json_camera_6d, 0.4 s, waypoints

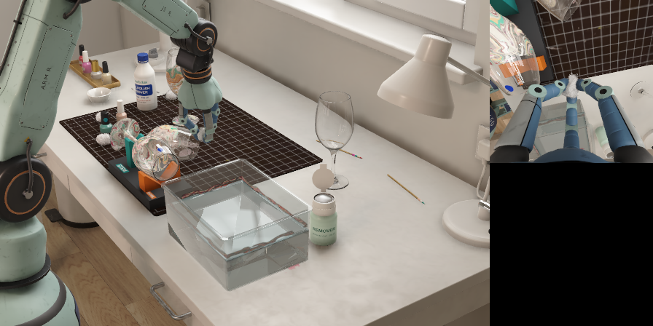R -91 -64 1725, 5 78 62, 99 4 -14, 6, tips 0 -11 148, 8 8 148, -10 6 147. Base. Camera 878, -3 -89 -46
{"arm": {"position": [-0.091, -0.064, 1.725], "rotation": [0.135, -0.619, 0.773, 0.989, 0.043, -0.138], "gripper": 0.006, "thumb": [0.000, -0.011, 0.148], "index": [0.008, 0.008, 0.148], "middle": [-0.010, 0.006, 0.147]}, "base": [0.000, 0.000, 0.000]}

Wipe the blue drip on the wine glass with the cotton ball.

{"arm": {"position": [-0.048, -0.018, 1.791], "rotation": [0.217, -0.611, 0.761, 0.973, 0.071, -0.220], "gripper": 0.000, "thumb": [0.000, -0.003, 0.145], "index": [0.000, 0.000, 0.143], "middle": [-0.004, 0.002, 0.144]}, "base": [0.000, 0.000, 0.000]}
